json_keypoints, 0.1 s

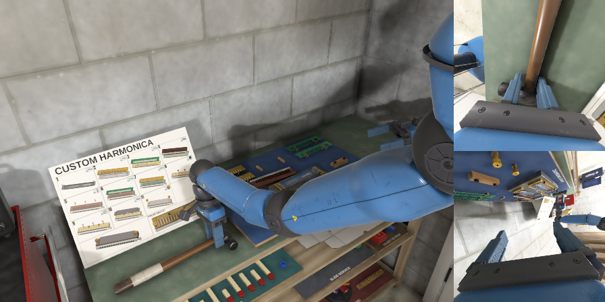R 554 -358 168, 48 84 -27, -87 50 0, 94. L 602 278 17, -18 0 -98, 98 3 -18, 33. Base. Camera -57 606 757, 74 -43 -51, -53 -85 -5
{"right": {"points": [497.1, -458.2, 200.3, 603.7, -386.2, 167.3, 504.7, -329.7, 167.7]}, "left": {"points": [623.9, 277.6, 134.8, 628.6, 278.6, 11.9, 576.2, 276.9, 21.5]}, "base": [0.0, 0.0, 0.000]}

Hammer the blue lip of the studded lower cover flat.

{"right": {"points": [498.0, -457.9, 200.1, 604.6, -385.9, 167.0, 505.6, -329.4, 167.5]}, "left": {"points": [624.1, 277.5, 132.2, 611.6, 278.1, 12.4, 591.9, 277.4, 16.2]}, "base": [0.0, -0.1, 0.000]}
